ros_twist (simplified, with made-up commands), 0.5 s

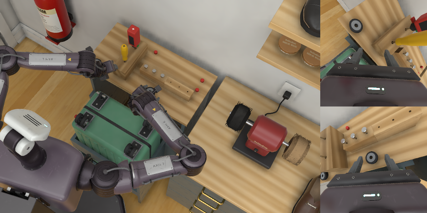R 552 -242 917, 67 -7 -74, -42 -86 -29, 66. L 590 -28 954, 51 -5 -86, 46 -83 32, 66. Base. Camera -173 -445 2448, 40 9 -91, 28 -96 3

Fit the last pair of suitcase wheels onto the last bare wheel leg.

right_twist: {linear: {x: 0.044, y: 0.028, z: -0.025}, angular: {x: -0.63, y: -0.17, z: 0.26}}
right_gripper: {position: 0.066}
left_twist: {linear: {x: 0.103, y: 0.156, z: -0.081}, angular: {x: 0.83, y: -0.55, z: -0.31}}
left_gripper: {position: 0.066}
cmd_vel: {linear: {x: 0.000, y: 0.000}, angular: {z: 0.000}}
